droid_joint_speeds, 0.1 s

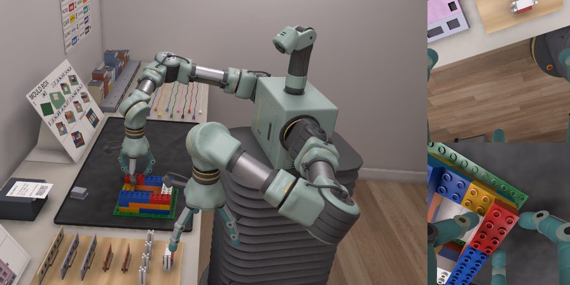R joints 101 15 -106 88 -105 90 -35, 524 -30 72, 1 4 -100, -21 -98 -4, 52, tips 0 -34 146, 29 17 146, -29 17 146. L joints 112 74 -89 110 -129 138 -104, 388 420 206, 0 0 -100, 0 -100 0, 142, tips 0 82 147, 71 -41 147, -71 -41 147. Torso joints 257. Base. Camera 556 1134 843, -21 -85 -48, -98 20 8

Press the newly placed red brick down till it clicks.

[0.11, -0.01, 0.03, -0.01, 0.07, 0.09, -0.06, 0.69, 0.000, 0.055, 0.000, -0.047, -0.031, 0.000, 0.051, -0.031, 0.000, 0.00, 0.00, 0.00, 0.00, 0.00, 0.00, 0.00, 0.00, 0.000, 0.000, 0.000, 0.000, 0.000, 0.000, 0.000, 0.000, 0.000, 0.000, 0.000, 0.000, 0.00]
